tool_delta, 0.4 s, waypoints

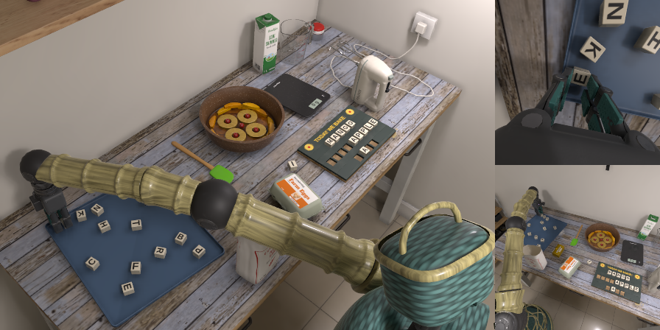R -493 1184 847, 0 100 -1, 62 -1 -79, 27. Base. Camera 1217, 3 74 68, 100 -4 0

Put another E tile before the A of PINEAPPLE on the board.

R526508449500500499473 B500500500
